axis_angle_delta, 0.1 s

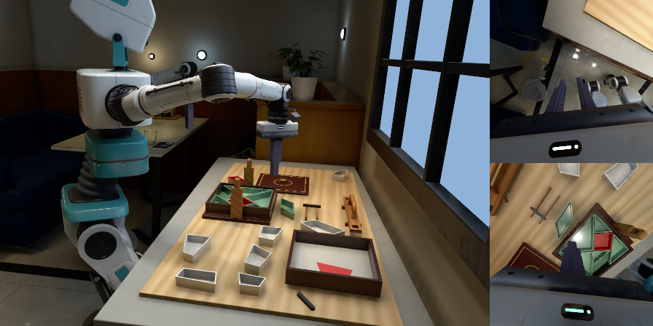R 489 -343 144, -1 0 -100, -100 5 1, 0. L 407 294 183, 1 0 -100, -5 -100 0, 28. Base. Camera -151 -1390 519, 43 86 -27, 90 -44 4

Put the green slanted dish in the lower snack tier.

right position: 1.7 -3.0 -3.5; rotation: -0.01 -0.03 -1.00 18.2
left position: 0.0 0.0 0.0
base: 0.0 0.0 0.0
